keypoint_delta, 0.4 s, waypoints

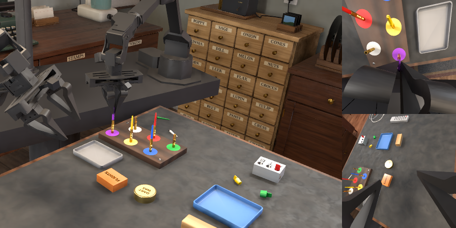R -163 396 747, 64 77 1, -17 15 -97, 66. L -109 505 1077, 0 100 0, -89 -1 -46, 4. Camera 597, 4 42 90, 100 -10 0

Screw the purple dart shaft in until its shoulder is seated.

R500500500500500500500500500 L500500500484500520517500481
